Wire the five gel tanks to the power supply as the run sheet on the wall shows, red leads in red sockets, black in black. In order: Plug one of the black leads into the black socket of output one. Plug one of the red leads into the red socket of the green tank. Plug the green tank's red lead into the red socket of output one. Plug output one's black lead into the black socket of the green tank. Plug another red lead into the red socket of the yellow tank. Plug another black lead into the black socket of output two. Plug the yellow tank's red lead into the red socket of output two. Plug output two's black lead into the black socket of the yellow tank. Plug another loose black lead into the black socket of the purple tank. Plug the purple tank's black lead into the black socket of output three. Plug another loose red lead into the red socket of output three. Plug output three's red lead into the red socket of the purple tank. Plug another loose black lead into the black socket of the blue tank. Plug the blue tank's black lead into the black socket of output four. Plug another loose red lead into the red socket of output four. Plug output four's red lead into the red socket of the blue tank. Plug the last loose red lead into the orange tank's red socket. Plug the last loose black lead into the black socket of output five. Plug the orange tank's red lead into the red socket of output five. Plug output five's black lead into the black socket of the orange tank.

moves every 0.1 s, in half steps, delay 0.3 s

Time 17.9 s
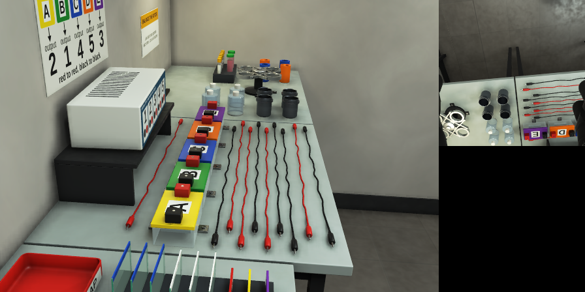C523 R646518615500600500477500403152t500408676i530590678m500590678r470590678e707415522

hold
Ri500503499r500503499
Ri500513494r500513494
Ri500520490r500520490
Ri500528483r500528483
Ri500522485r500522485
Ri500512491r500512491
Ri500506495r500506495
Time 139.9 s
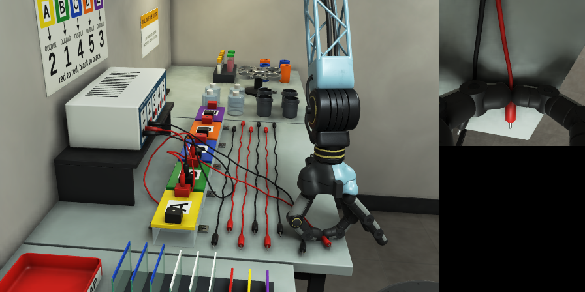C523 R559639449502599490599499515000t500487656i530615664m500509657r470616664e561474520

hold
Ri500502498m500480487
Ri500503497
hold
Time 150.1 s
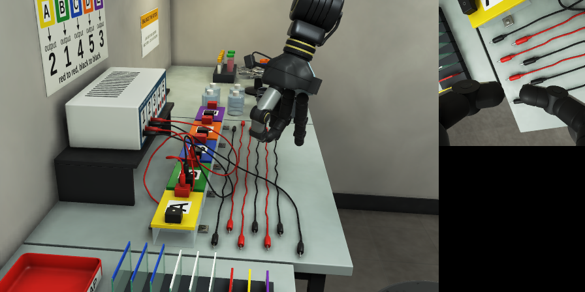C523 R529591458474595482560530574015t500480658i530624658m500518660r470625657e582456554

R538580446503572469500
R531592456505564477500
R520592470506548487500
R508580486503530495500
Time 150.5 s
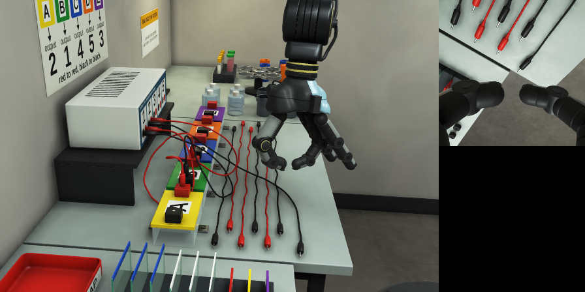C523 R539600447496599485594508533015t500480658i530624658m500518660r470625657e573463545

R505560496501514498500
R500538500500506500500
R499518502
hold
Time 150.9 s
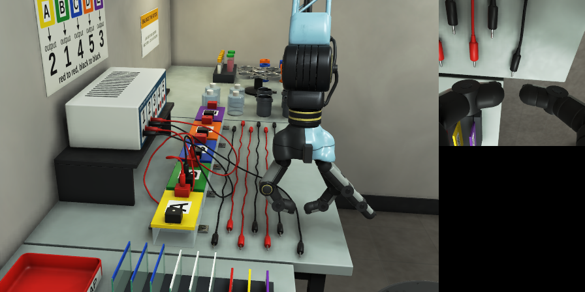C523 R544622440503599489600496494015t500480658i530624658m500518660r470625657e563472528

hold
hold
hold
R506516506502508501500
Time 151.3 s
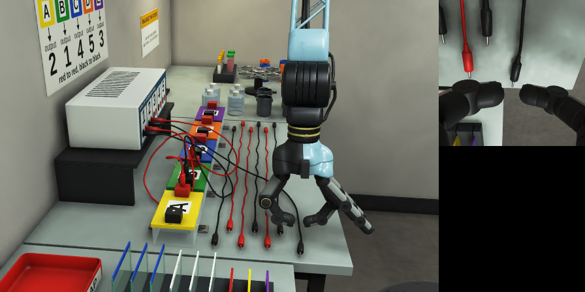C523 R544625440503599489600496493015t500480658i530624658m500518660r470625657e562474527

R511534509502514501500
R513548510500514500500
R510554511500512500500
R506548509
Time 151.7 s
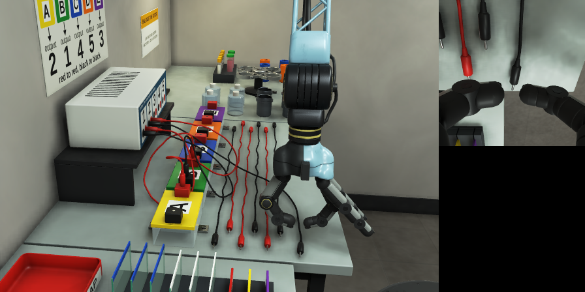C523 R545629441502599490599497488015t500480658i530624658m500518660r470625657e561474524

R505536503500502500500
R502518501
hold
hold
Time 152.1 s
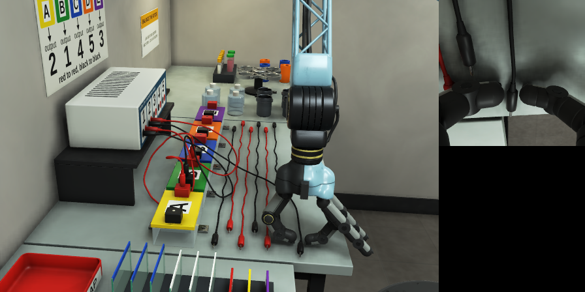C523 R546638442502599490598496482015t500480658i530624658m500518660r470625657e559477520

R501504498t500500501i500501499m500499500
R502504497t500503501m500495500
hold
Rt500503501m500496501
R501504498t500503501m500496501
